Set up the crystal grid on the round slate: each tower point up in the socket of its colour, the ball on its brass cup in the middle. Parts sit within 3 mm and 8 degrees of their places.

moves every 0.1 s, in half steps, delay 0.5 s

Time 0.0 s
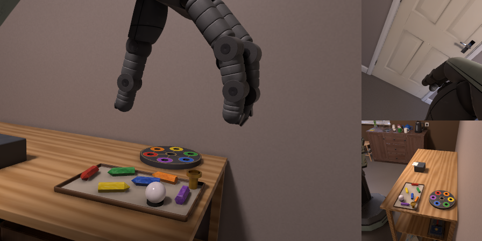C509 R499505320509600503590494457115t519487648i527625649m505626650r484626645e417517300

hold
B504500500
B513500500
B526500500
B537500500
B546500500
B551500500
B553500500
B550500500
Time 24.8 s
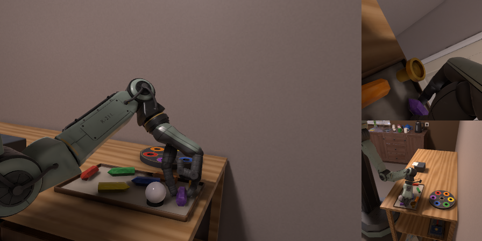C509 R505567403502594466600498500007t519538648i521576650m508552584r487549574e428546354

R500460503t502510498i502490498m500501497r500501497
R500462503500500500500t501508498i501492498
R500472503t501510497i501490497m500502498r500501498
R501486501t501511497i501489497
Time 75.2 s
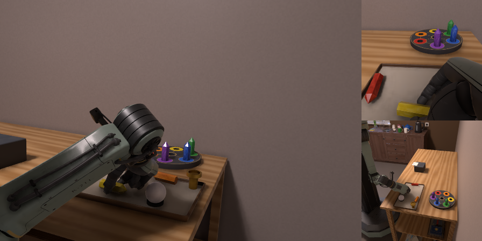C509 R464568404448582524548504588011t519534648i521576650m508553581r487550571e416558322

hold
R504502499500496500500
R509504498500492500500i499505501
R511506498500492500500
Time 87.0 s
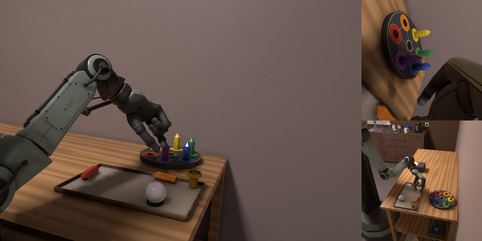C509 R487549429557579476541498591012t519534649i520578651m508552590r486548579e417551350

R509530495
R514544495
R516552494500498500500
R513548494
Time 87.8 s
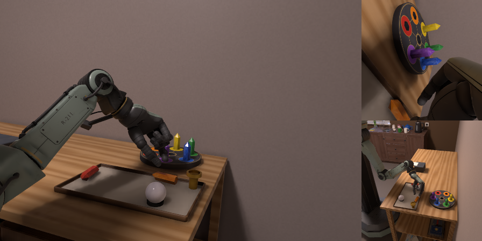C509 R490559428557579476541499591012t519534649i521578650m508552590r486548579e416553345

R500502500t500501500i500499500m499500500
Rt500504499i500496499m500500499r500500499
R497500500m501500496r500500497
R493500495i501496499r500500496
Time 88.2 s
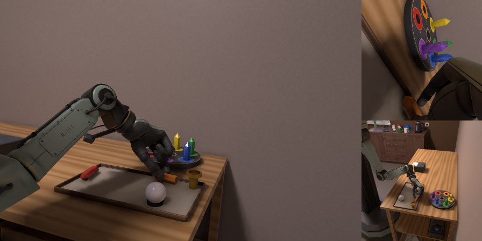C509 R492565427557579476540499591005t519539649i521574650m508552590r486548579e415554342

R486500491m500500496
R478500485m500500497r500501497
R475500482m500500497
R477502480500500497500
R480502483
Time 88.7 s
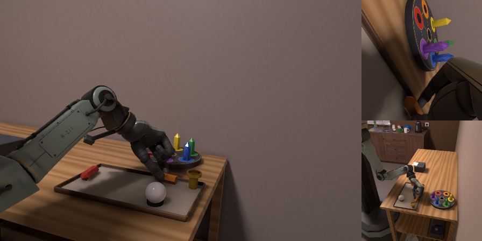C509 R492565427557579476540499592004t519539648i521572650m508553587r486549578e414554342

R485500489
R489500494
R494502497
Rt501502500i500497499r500500499
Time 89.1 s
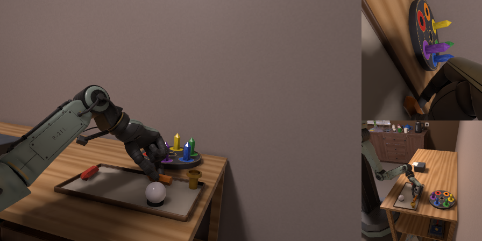C509 R487565423557578476540498592003t519540648i522572650m508553583r486549574e411556337

Rt500501500i500499500r500500499
Rt500499500i500501500r500500501
R500500500r500500501
R500500500499500499500t500499500i500501500
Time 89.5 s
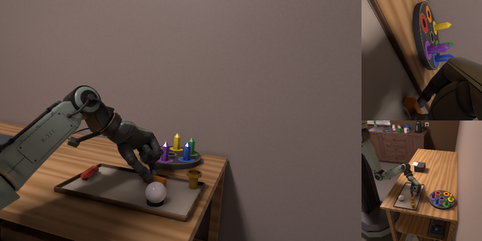C509 R484565421558578477540498592003t519540648i521573650m508553583r486550574e410557335

Rt500498500i500501500
Rt501496500i500503500
Rt501493500i499508499m500500502r500500501
Ri499507500m500499504r500499503
Ri499504500m500499504r500499504
Rm500499504r500499504
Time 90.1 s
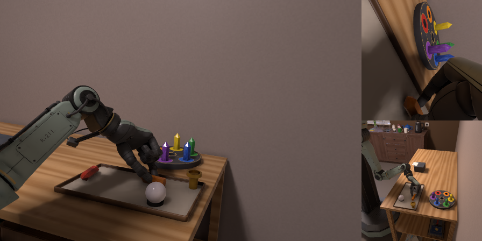C509 R484566421558578476540498592005t518539648i521574650m508553583r486550574e410557335

Rt500499500m500500503
hold
Rm500501502
hold
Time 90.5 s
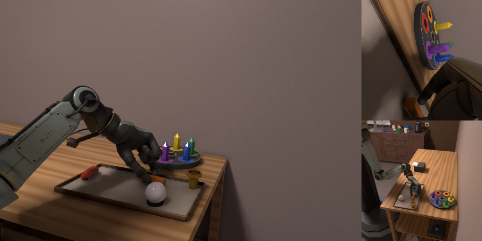C509 R484566421558578476540498592015t519533648i521581650m508552585r487549576e410557335

hold
R496506501
R490512504501498501500
R491514502499496501500
R497512500
R500506500500498500500
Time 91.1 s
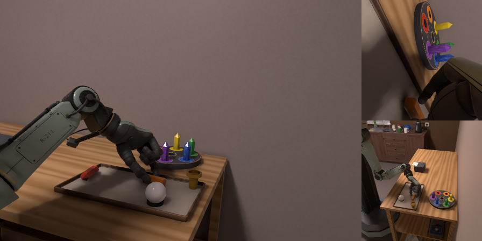C509 R484566421558578476540498592016t519532648i520581650m508552590r487548579e410557335

R500504500
Rt501499501
Rt501500501i500499500
Rt501504500i501495500
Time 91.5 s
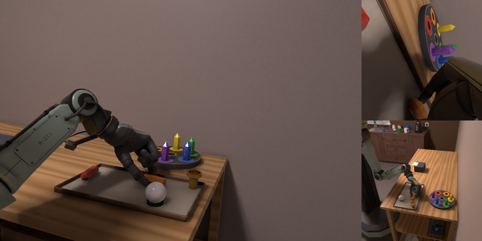C509 R482568422559578477539499592016t519531648i520581650m508552590r487548579e409557334

Rt501505500
Rt501506500i501495500
Ri501494500
Rt501505500i501494500
Rt501503499i501495499
Rt502510497i502488496m500500497r500500498
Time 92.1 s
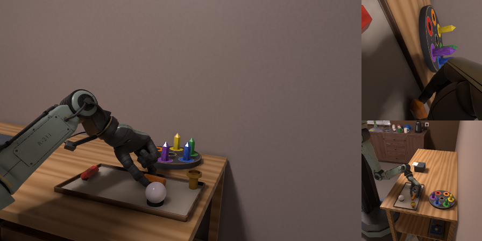C509 R482568422559578477538498592014t518532649i520580650m508552590r487548579e409557334

Rt502517495i503482494m500499496r500500496
Rt502518495i503481494
Rt502518494m500500496r500500496
Rt502519494i503481494m500500496r500500497
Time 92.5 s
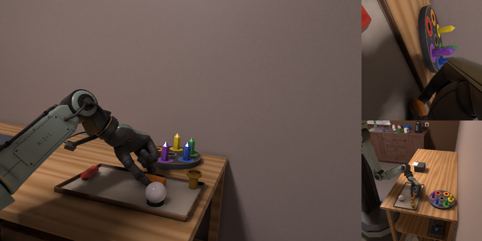C509 R482568422559578478538498593009t519536649i520578651m508552590r487548579e409557334

Rm500500496r500500497
R500498500m500500496r500501497
R500490500
R500476500t502516495i503484495m500500496r500501497
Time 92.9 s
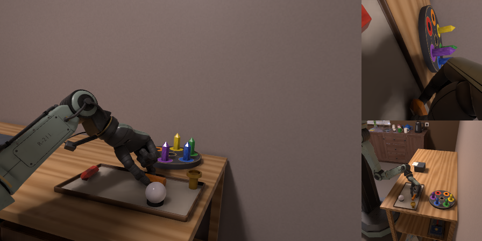C509 R482568422559578478538498593007t519537649i521576650m508552586r487548576e409557334

R497462500t502510497i502489497m500500496r500501497
R496460501t501508498i501491498
R497466503t501510497i501489497m500501498r500501498
R499480501t501513497i502487497m500502499r500502499
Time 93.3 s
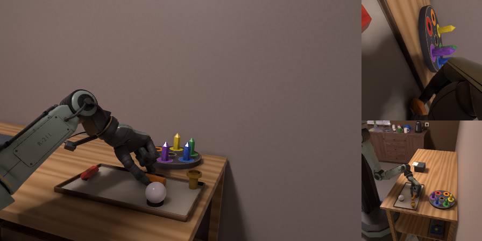C509 R482568422559578477538498593007t519538648i521576650m509552581r487549572e409557334

R500494500t501515496i502485496
Rt501516495i503484495
Rt501518494i502482494
R500498500t501519494i503482494
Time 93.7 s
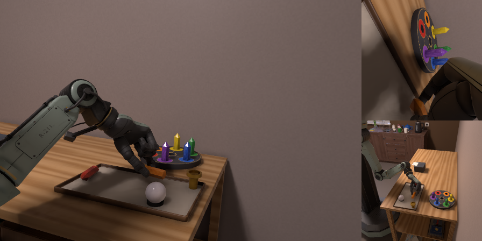C509 R482560422559578477538498593008t520537648i521576650m509552577r486550568e410556338

R500484506t501517495i502483495
R501468513504500502500t501516495i502484495
R500452524514502504500t501515496i502485496
R501442534527502506500
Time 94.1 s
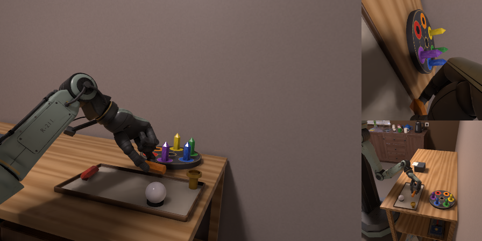C509 R482558422559578477538499593008t519537648i521575650m509554576r486552568e411556338

R502448536534502507500i502486496
R503460533535502509500
R503468533535500509500
R502474536538498509500t501515496
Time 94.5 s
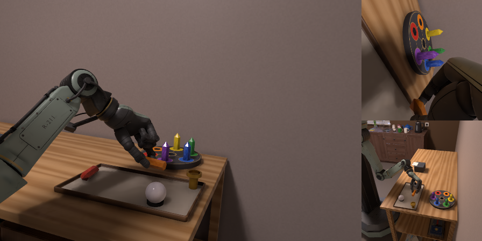C509 R482554424558579479538496592008t519537648i521575650m509554576r486552568e412554342

R502478538536496510500
R504482540535494512500
R502486541536494513500
R502492541535494515500
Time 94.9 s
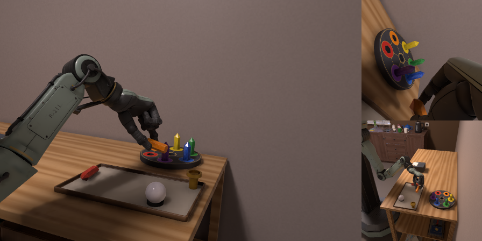C509 R482543434552586502541473587009t519537649i521575650m509554576r486552568e414554344

R503494543532490517500
R505494544532488520500
R506496546527488524500
R508496544524488527500
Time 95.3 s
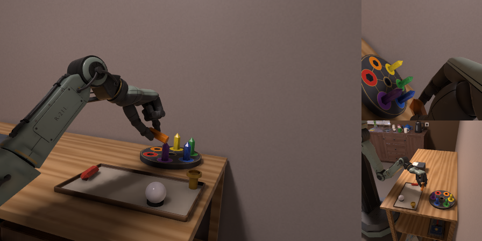C509 R482539443544586524541456580009t519537649i521575650m509554576r486552568e416554342

R506494546518488529500
R506496546513488532500
R507494547510490534500
R509496549505490536500
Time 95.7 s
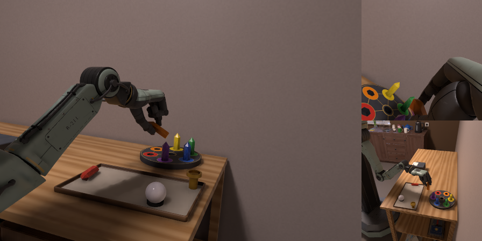C509 R482537454529583547543444571009t519537649i521575650m509554576r486552568e419553342

R507496550501490537500
R507496550498494537500
R506500548495496537500
R506504548495496537500
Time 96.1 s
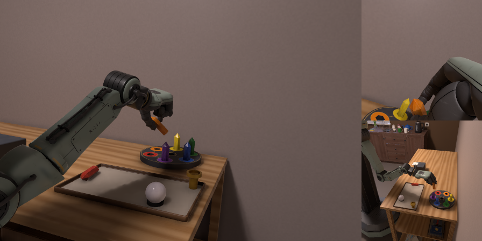C509 R483536466501580560551448568009t519537649i521575650m509554576r486552568e426549349

R506510548494498535500
R505520547491500535500
R505532544491502535500
R504542540491502532500
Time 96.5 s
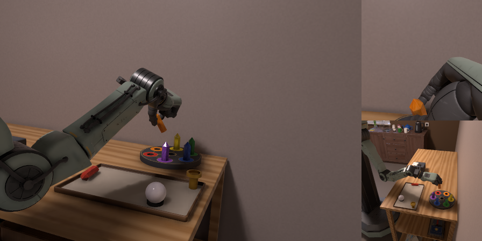C509 R483535477475577558560465572009t519537649i521575650m509554576r486552568e435541359

R503554530493502522500
R502558517495502512500
R500546508
R499528501500502500500
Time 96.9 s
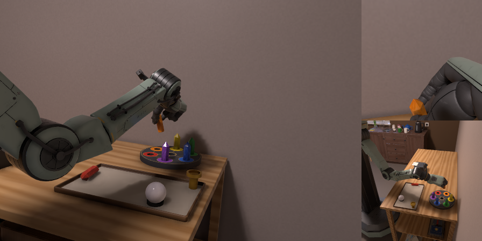C509 R483538487456572554565485574009t519537649i521575650m509554576r486552568e442531368

R499514499
Rt500510497i502490497
Rt499506498i501494498
hold
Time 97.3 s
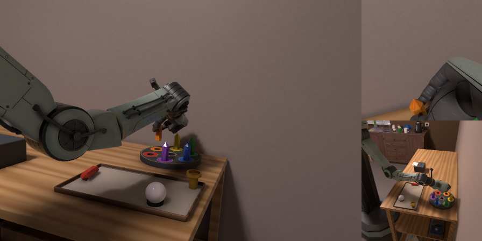C509 R484550492445566551567499574009t519537649i521575650m509554576r486552568e445527371

R500500500500498500500m500500501r500499501
R501508501500494503500t501508499
R503516503500490506500
R501516501501492504500
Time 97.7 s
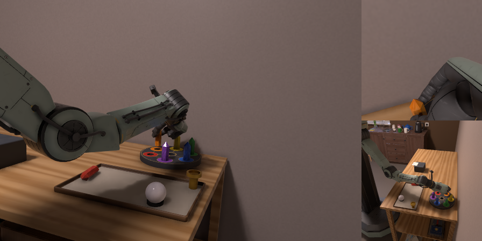C509 R483552492446566552568498573009t519537649i521576650m509554576r486552568e444528371

R501510501t502508498
R501508499t502509497i501491498
R500506500t502511497i501490498m500500499r500501499
R500508500t502512497i502489497
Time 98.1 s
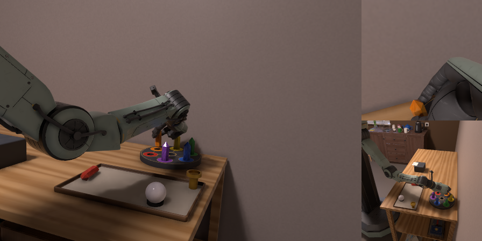C509 R483554493443565550565499576009t518536649i521576650m509554577r486551568e446525372

R500508500t501513496i502487496
Rt501514496i502486496
hold
Rt501515496
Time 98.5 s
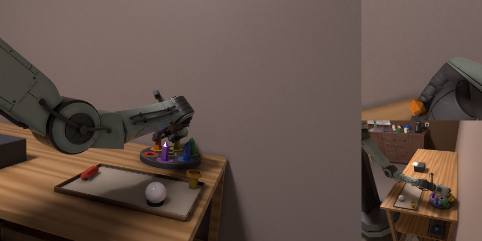C509 R484556493441564549564500577009t519537649i521576650m509554577r486551568e447525372

hold
hold
R499504499
R499508499
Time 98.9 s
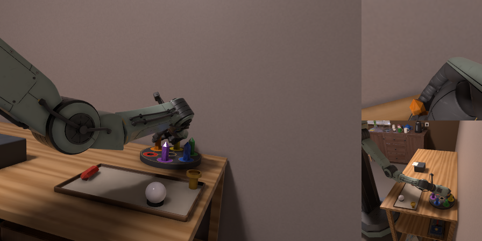C509 R483557493441564549564500577008t519537648i521575650m509554576r486552568e447525372

R500508500
R500504500t501511497i502490497
Rt500504499i500497499
Rt500499500i500501500
hold
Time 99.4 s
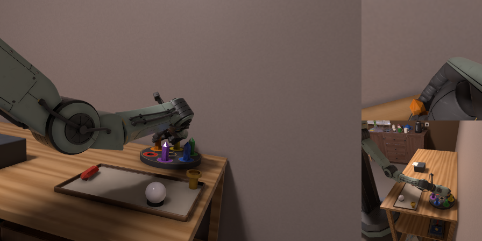C509 R483558493441564549564500577008t519537649i521575650m509554576r486552568e447525372

Rt500499500
Rt500499500i500501500
Rt500497500i499503500
Rt500495500i499504500
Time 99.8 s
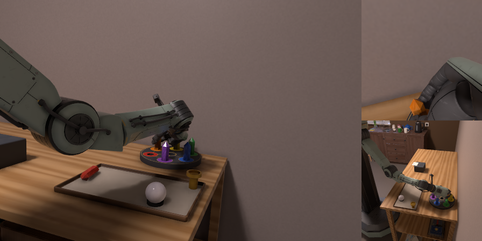C509 R483559493441564549564500577009t519537649i521576650m509554576r486552568e447525372

Rt501496500m500499502r500499502
Rt501498500m500499507r500498506
Rm499498509r500497508
Rm499498506r500498508
R500498500m500498505r500499506
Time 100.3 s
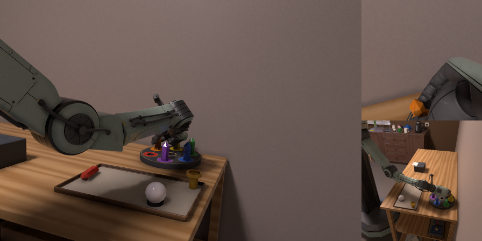C509 R483559493441564549564500577015t519533649i520580650m509554576r486552568e447525372

R501488499m500500503
R504474496m500500503r500500502
R505454488
R503434479499498499500m500501502
